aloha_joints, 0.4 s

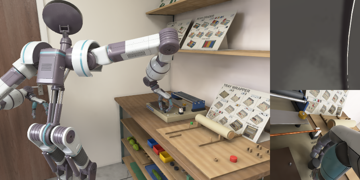R joints 26 104 -43 127 54 -82 148, 368 -631 898, 0 0 -100, -22 -98 0, 22, tips 12 38 152, 34 81 154, 9 79 153. L joints -25 31 34 130 98 -102 -63, 154 340 844, -36 -28 -89, -25 95 -19, 93, tips 21 -1 153, 30 -115 154, 6 -115 154. Torso joints 496. Base. Camera -1045 -809 1397, 93 27 -24, 28 -96 -2
[-0.442, 0.533, 0.590, 2.269, 1.706, -1.788, -1.096, 0.78, 0.021, -0.001, 0.153, 0.030, -0.115, 0.154, 0.006, -0.115, 0.154, 0.462, 1.817, -0.753, 2.217, 0.944, -1.425, 2.578, 0.18, 0.012, 0.038, 0.152, 0.034, 0.081, 0.154, 0.009, 0.079, 0.153, 0.496, 0.000, 0.000, 0.000]

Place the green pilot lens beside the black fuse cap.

[-0.442, 0.533, 0.590, 2.269, 1.706, -1.788, -1.096, 0.78, 0.022, -0.002, 0.153, 0.030, -0.115, 0.154, 0.006, -0.115, 0.154, 0.463, 1.818, -0.753, 2.217, 0.945, -1.425, 2.578, 0.31, 0.020, 0.029, 0.153, 0.034, 0.087, 0.154, 0.009, 0.087, 0.154, 0.496, 0.000, 0.000, 0.000]
